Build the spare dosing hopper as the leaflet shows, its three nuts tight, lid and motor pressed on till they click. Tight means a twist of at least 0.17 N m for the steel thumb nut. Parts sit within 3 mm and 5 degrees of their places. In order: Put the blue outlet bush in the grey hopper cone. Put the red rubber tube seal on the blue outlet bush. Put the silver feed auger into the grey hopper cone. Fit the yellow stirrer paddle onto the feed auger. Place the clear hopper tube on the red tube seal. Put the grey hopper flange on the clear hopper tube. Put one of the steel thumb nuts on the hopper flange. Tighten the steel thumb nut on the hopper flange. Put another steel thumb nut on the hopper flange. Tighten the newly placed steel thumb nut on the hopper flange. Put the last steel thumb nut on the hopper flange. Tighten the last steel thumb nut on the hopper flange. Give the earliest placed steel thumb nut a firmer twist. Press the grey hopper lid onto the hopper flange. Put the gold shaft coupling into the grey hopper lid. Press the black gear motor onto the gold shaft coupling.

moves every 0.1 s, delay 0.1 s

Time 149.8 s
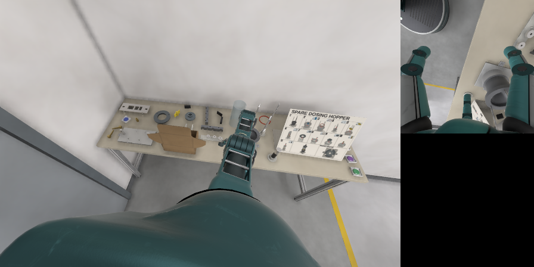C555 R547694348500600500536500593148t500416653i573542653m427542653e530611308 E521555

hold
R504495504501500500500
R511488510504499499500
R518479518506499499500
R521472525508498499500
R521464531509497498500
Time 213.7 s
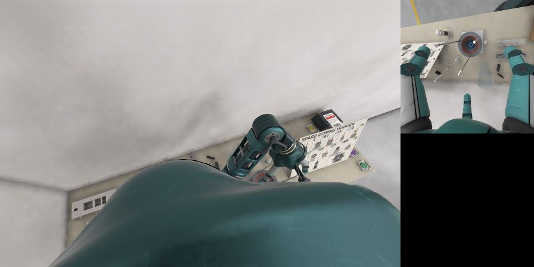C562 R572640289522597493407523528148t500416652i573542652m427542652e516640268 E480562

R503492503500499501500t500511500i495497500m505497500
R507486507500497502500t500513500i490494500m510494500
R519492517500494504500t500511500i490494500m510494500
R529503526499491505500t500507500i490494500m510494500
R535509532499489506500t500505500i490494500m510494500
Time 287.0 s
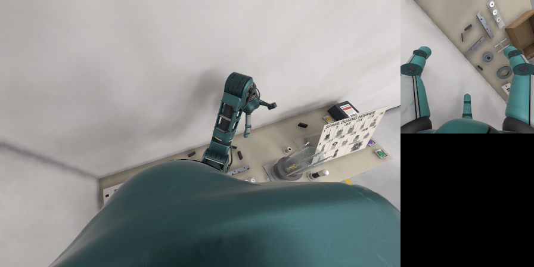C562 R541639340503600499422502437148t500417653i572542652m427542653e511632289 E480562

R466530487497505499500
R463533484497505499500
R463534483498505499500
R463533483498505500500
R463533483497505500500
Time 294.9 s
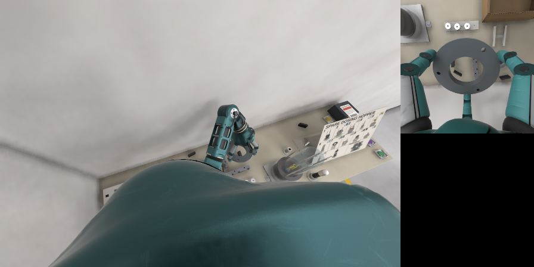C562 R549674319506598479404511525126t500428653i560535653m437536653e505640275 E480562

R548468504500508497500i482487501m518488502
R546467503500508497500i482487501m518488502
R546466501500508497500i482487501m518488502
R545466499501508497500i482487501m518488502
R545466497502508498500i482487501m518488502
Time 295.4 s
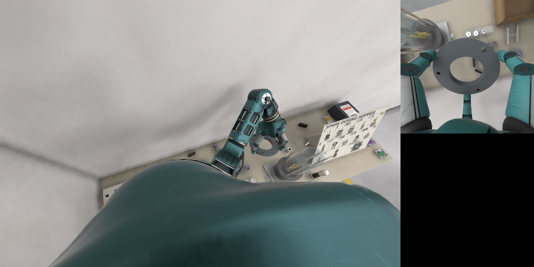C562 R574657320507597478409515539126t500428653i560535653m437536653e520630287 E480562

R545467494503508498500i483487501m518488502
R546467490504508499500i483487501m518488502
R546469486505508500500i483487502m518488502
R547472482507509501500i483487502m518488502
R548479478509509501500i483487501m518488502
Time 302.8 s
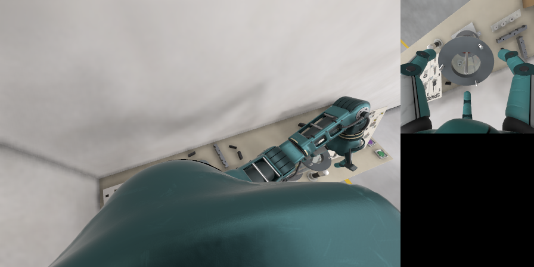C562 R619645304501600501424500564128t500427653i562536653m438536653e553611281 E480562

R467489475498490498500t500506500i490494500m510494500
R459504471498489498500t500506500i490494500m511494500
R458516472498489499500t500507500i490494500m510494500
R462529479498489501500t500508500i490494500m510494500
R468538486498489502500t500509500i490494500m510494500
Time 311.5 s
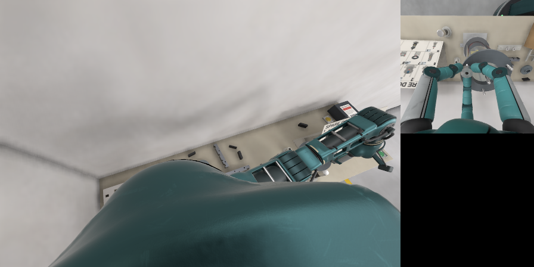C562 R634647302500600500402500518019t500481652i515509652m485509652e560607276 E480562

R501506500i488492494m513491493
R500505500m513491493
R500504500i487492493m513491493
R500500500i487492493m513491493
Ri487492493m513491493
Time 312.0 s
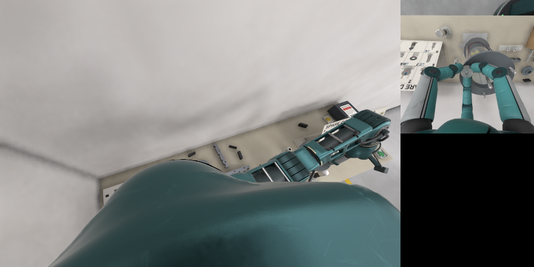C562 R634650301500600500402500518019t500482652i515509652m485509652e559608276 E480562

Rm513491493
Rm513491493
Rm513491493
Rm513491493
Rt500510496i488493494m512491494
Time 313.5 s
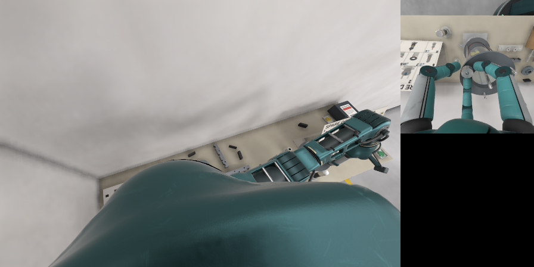C562 R634650302500600500402500518032t500475652i521512653m479512653e559607276 E480562

hold
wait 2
R508499508
R513498516
R503498516
R489499511i494496498
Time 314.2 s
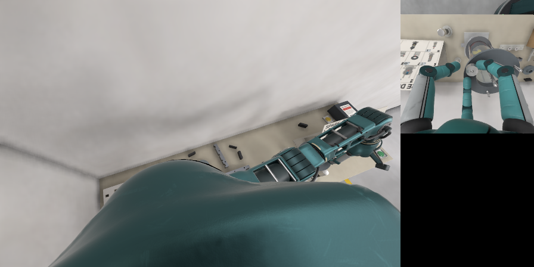C562 R637649304499600499402499519038t500475652i528516654m478513653e562602278 E480562

R481501504i489494497
R481500495i490494497
R484500487i497498499
R490500480t500501500i501500500
R497502473499501501500
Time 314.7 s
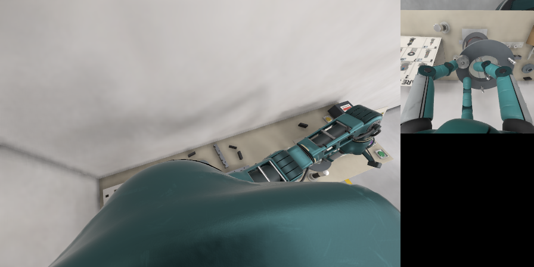C562 R629649305501600501402501518036t500470654i520511652m478513653e556610277 E480562

R501502472t500511498i502501501
R508500481t500511497
R516499491t500503499
R521500502t500499500
R525500509
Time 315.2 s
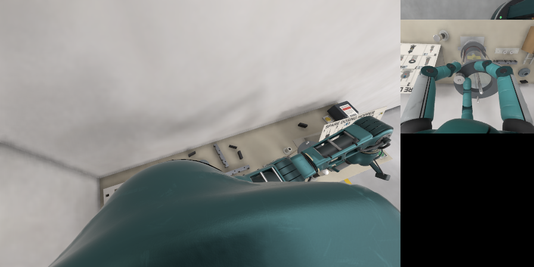C562 R633649296499600500402499518034t500477652i522513653m476514653e559611274 E480562

R524501512m508496498
R515501515t500499500m510494497
R502499517
R491498519m501500499
R482498516m499501500
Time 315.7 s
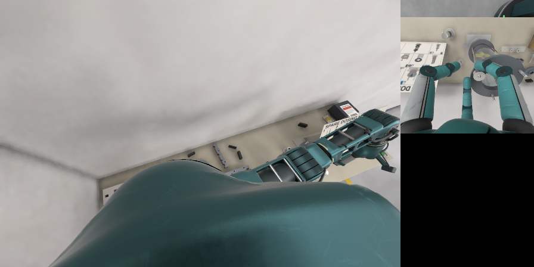C562 R639650303500600500402500519033t500475652i522513653m480512652e562600278 E480562

R477500515
R477501509i492495497
R480501499i492496497
R486501487i498499499
R492500478
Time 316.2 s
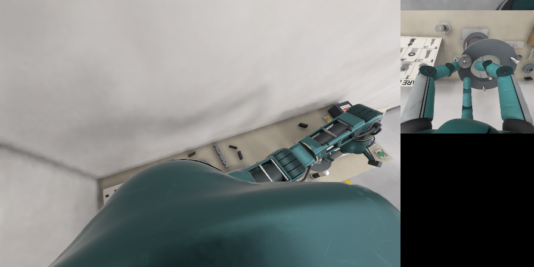C562 R630649306501600500402501519033t500474653i521512652m479512652e557609277 E480562

R498501472t500504499i501501501
R501502471t500510498
R508500480t500511497
R516499490t500504499
R521500502t500499500
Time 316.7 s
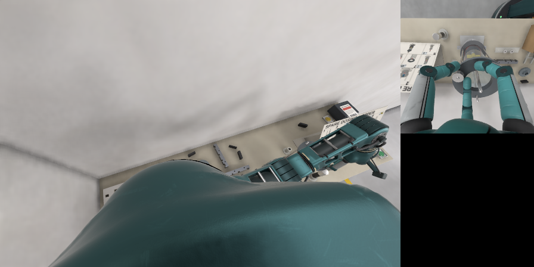C562 R631649297500600500402500518033t500476652i522513653m479512652e557612274 E480562

R525500509
R524501513
R516501515m510494498
R503499517
R491498519m501499500
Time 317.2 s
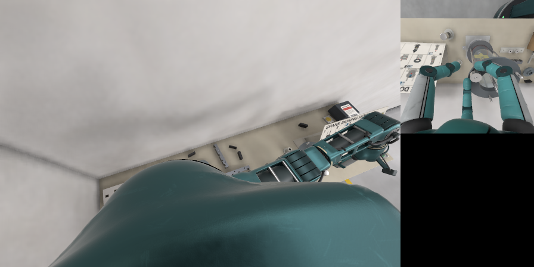C562 R639650300499600500402499519034t500475652i522513653m477513653e562601276 E480562

R482498516
R476500515m498501500
R476501510i492496497
R481501499i492496497
R487501487i498499499
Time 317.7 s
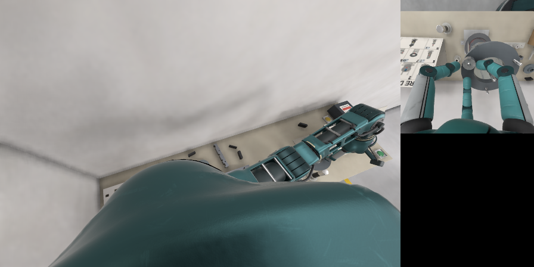C562 R632649307501600500402501519035t500475652i523513653m478512652e559607279 E480562

R492500478
R497501471i501501501
R501502470t500509498
R508500479t500511497
R516498490t500504499
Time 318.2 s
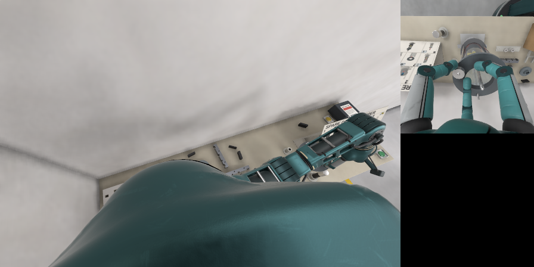C562 R629650298500600500402500518035t500473653i522513652m478513652e555613274 E480562

R521500502t500499500
R525500510
R524501513m508495498
R515501515m511494497
R502499517
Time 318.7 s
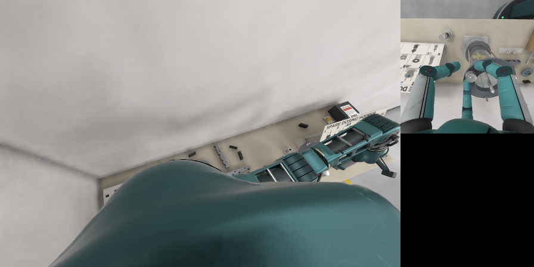C562 R639650298500600500402500518037t500475652i522513653m474515653e563604274 E480562

R491498519m501500500
R482498516
R477500516m498501501
R477501510i492496497
R481501498i492496497
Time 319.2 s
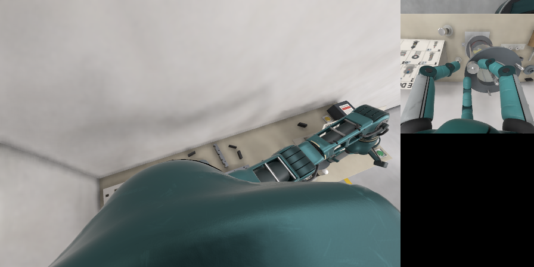C562 R635649307500600500402500518037t500475652i527516654m479512652e560604280 E480562

R486501486i498499499
R492500478
R498501472t500504499i501501501
R501502470t500509498
R508500480t500511498
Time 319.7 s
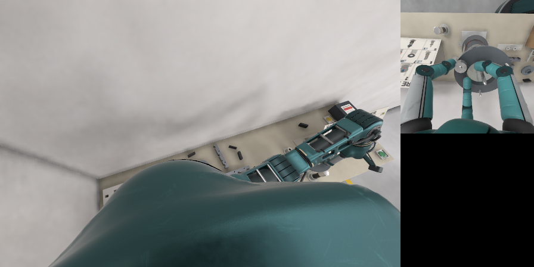C562 R629650300501600500402501518038t500467654i521512652m478512653e554613274 E480562

R516499490t500503499
R521500502
R525500509t500498500
R524501514m507496498
R516501515m510494497
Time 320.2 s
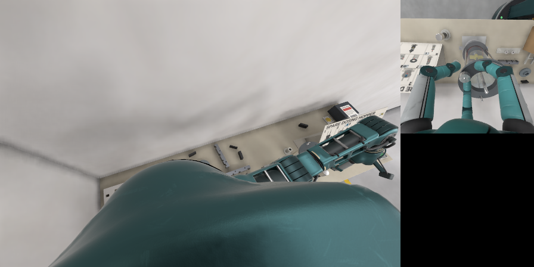C562 R637649297500600500402500518039t500476652i522513653m470517655e563606273 E480562

R503499517
R491497518m501499500
R482498516
R477500515m499501500
R477501510i492496497
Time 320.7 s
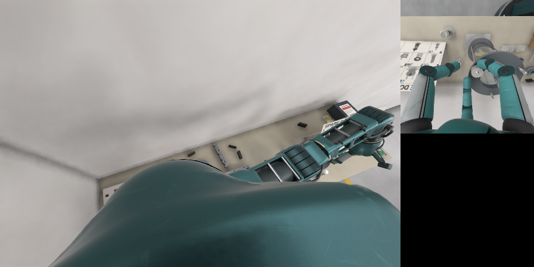C562 R637649305500600499402500519038t500475652i528516655m479512652e561602280 E480562

R480501499i492496497
R486501487i498499499
R491501479
R494501479t500504499i501501501
Rt500509498
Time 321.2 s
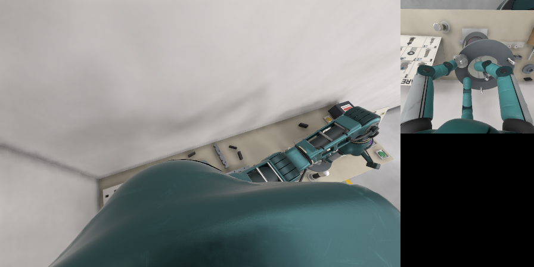C562 R629649303502600501402502518038t500467654i521512652m478512652e554612275 E480562

Rt500513497
Rt500514496
Rt500514496
R497501504t500514496
R500501498t500515495
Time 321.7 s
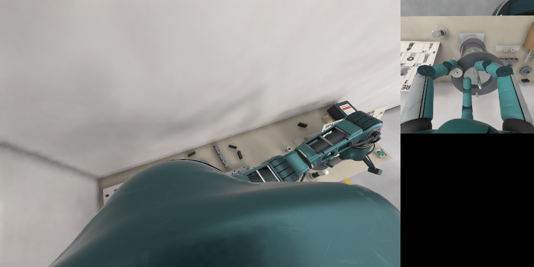C562 R628650300501600500402501519038t500469654i522513653m478512652e555613276 E480562

R503500491t500515495
R509500489
R516499491
R520500497t500495502
R524499504t500491503
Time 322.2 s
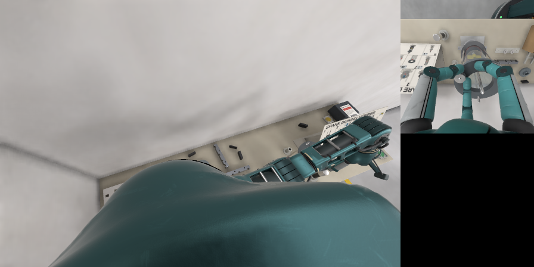C562 R633650296499600500402500519029t500484649i522513653m476514653e559611273 E480562

R522501511t500492503
R516501514m510494498
R504500517m508495498
R493498519t500499500m502499500
R483498517m499501500
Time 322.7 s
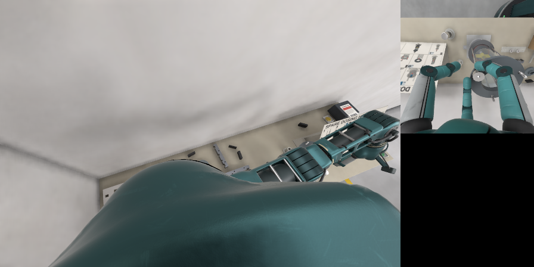C562 R639650302500600500402500519033t500476653i522513653m479512652e562600277 E480562

R477500516
R476501510i492496497
R479501500i491495497
R485501488i497498499
R492500479i500500501
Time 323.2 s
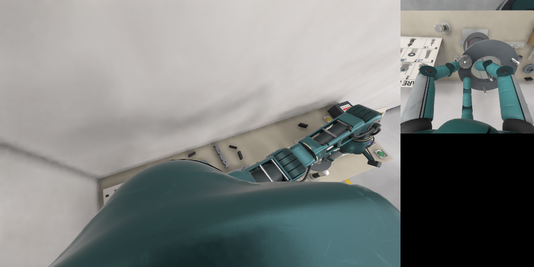C562 R631650306501600500402501519034t500474653i522512652m478512652e557609278 E480562

R497501472i501501501
R501502470t500509497
R507500480t500511497
R515499490t500504499
R521500501t500500501
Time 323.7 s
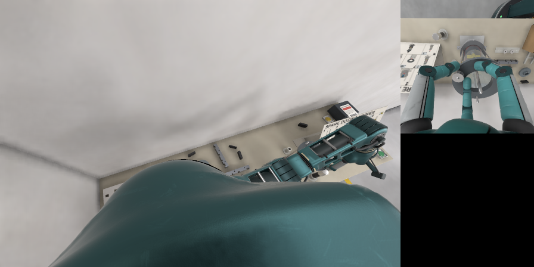C562 R631650297500600500402500519033t500475652i521512653m478513652e557613274 E480562

R525500508t500498501
R524501513
R516501515m510494498
R504499517m507496498
R492498518m502499500
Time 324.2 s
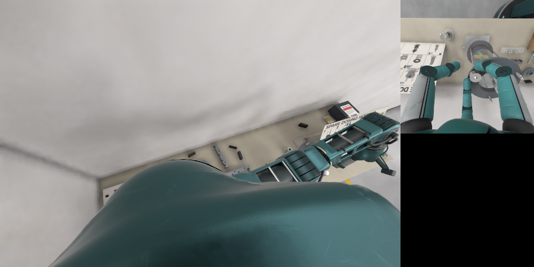C562 R639650300500600500402500519034t500475653i521512653m477513653e562602276 E480562

R483498516m499500500
R477500516
R476501511i493496497
R480501500i492495497
R486501487i498499499
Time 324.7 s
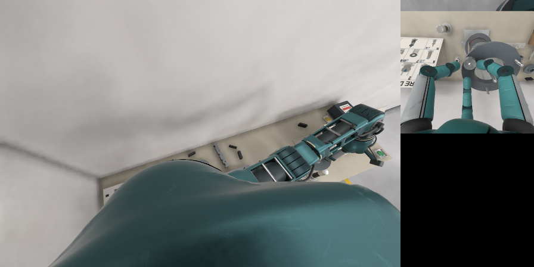C562 R633650307501600500402501519035t500475653i524514653m479512652e559606279 E480562

R492500479
R504501480
R514502486t500509497
R513499495t500510497
R505499500t500503499
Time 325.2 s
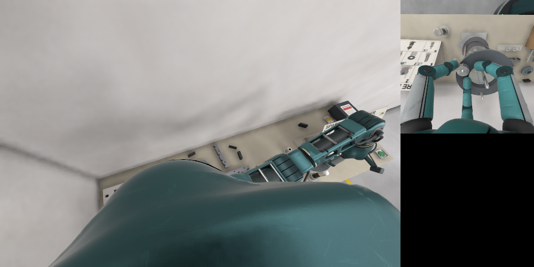C562 R632650301500600500402500518034t500473653i521512652m479512652e557610276 E480562

Rt500499500
Rt500498501
hold
hold
R499499498
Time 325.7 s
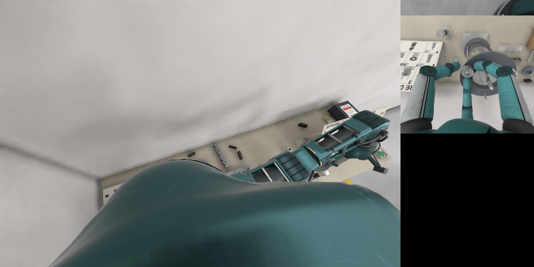C562 R634650301500600500402500519033t500475652i521512652m479512652e558608275 E480562

R499499498
hold
hold
R500487500t500498500i502501500m498501500
R498473501500501500500
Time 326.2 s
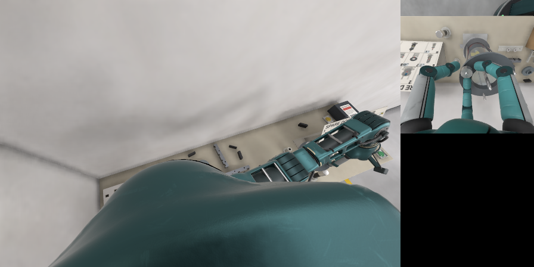C562 R634650301500600500402500519033t500475653i521512652m479512652e559608276 E480562

R488467508501504501500m498501500
R474471516501508503500
R462483523501511504500
R454496528501513504500
R451507528500512504500
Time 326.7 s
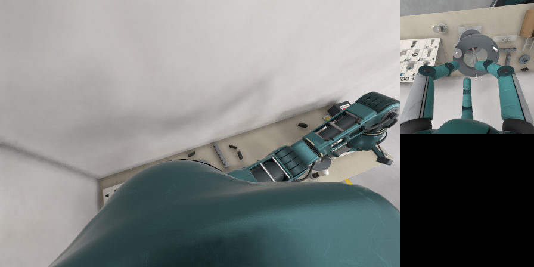C562 R624637307498600502404497529037t500473653i523513652m477514652e557607281 E480562

R450512526500511503500
R451520521500512502500
R453527516500512501500
R457536509499512499500
R462541502499512498500
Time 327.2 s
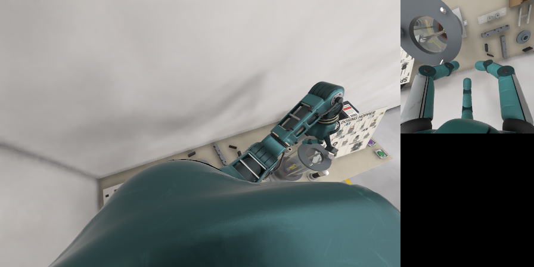C562 R599645319495600504413494549038t500473653i523513652m476514652e543617287 E480562

R467545494499513498500
R473547486499514498500
R477548479499515499500
R480548475500516499500
R482547474500517500500
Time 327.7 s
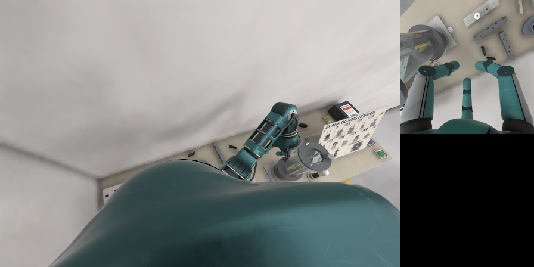C562 R582668315500600503428498569038t500473653i523513652m476514652e527632279 E480562

R484546473500517501500
R484547474500518501500
R484548476499519501500
R486547478499519501500
R487546480499519500500
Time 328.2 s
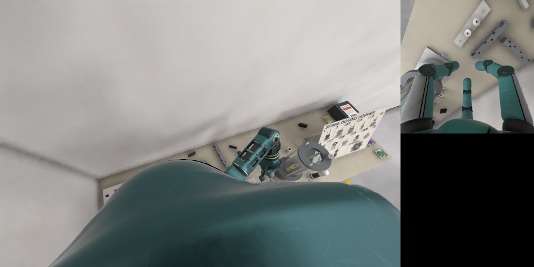C562 R573694301500600502454498589038t500473653i523513652m476514652e519639268 E480562

R488544482499519500500
R489542484499518500500
R491534488499515500500
R493523491499511500500
R497511496
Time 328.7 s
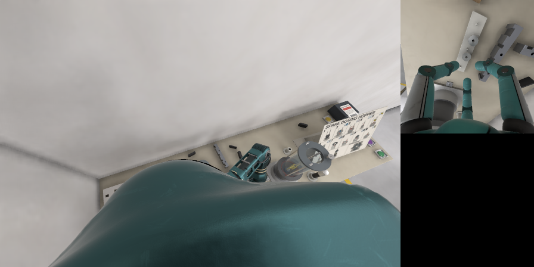C562 R567716292500600501485499599038t500473653i523513652m476514652e518640266 E480562

R499504499
hold
hold
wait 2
R501500500
R501500501
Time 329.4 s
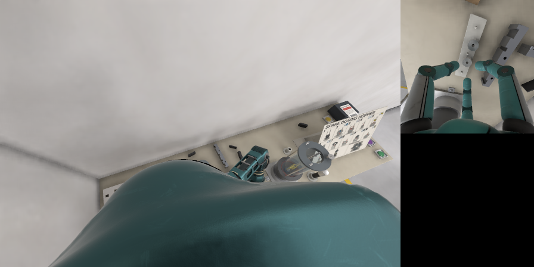C562 R566719291500600500489500599038t500473653i523513652m476514652e518640266 E480562

hold
R500500501
hold
hold
R499511499
R498522498
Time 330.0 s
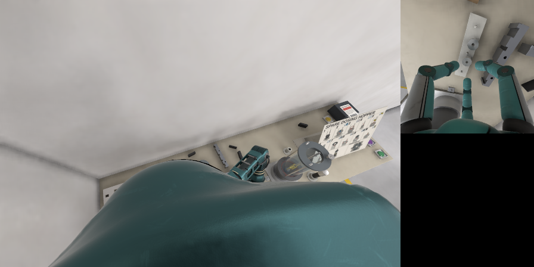C562 R567720291500600500489500599038t500473653i523513652m476514652e519640266 E480562

R498526498
R500522500
R500513500
hold
R500500500
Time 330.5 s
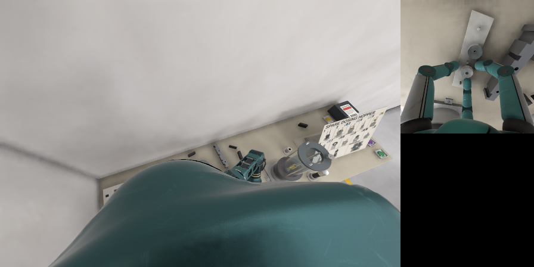C562 R566730290500600500489500599037t500473653i523513652m477514652e523637270 E480562

hold
Rt500503500i498499500m502499500
Rt500505500i496498500m504498500
Rt500505500
Rt500505500i496498500m504498500
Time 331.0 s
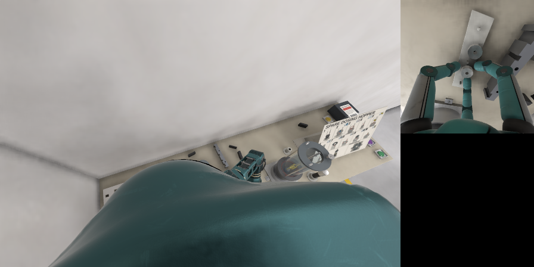C562 R566730291500600500489500599031t500477653i521512652m479512652e523637270 E480562

R500500500t500505500i496498500m504498500
Rt500505500i496498500m504498500
Rt500505500i496498500m504498500
Rt500501500i496498500m501500500
Rt500504498i496497498m505497498
Rt500508496i491495495m510494495
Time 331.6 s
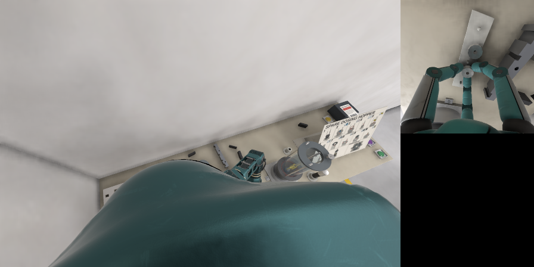C562 R566730291500600500489500599022t500482653i516509653m482510653e523637270 E480562

Rt500512494i487492492m515492492
hold
hold
hold
R500489500
R501476501500499500500
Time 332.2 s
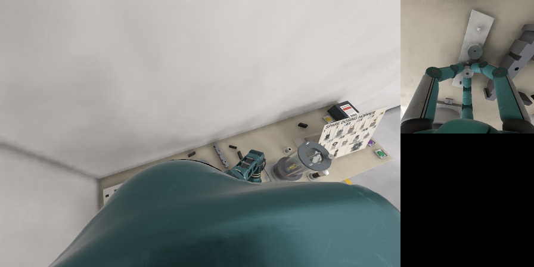C562 R566730291500600500489500599019t500483652i515509652m484509652e523637270 E480562

R504465503500494500500
R508459506501487500500
R511454509501483500500
R513451510500482500500
R514450512500482500500
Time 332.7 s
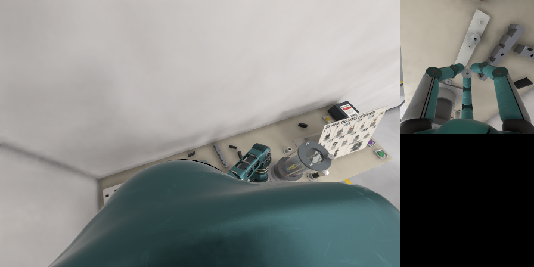C562 R569712293500600501474499597019t500483652i515509652m484509652e517641265 E480562

R515450513500482500500
R516450515500482499500
R517451515500483499500
R517452516499484499500
R518453517499484499500
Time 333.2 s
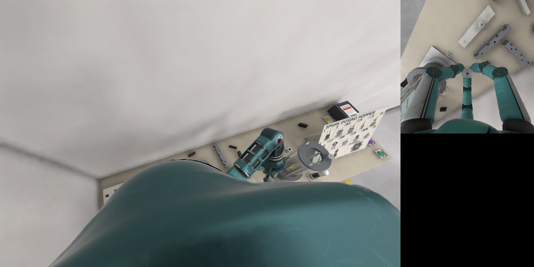C562 R577685300501600502445499583019t500483652i515509652m484509652e520639269 E480562

R519454519499485499500
R520454520499485499500
R521454519499486500500
R523455517499487500500
R527457515500488501500
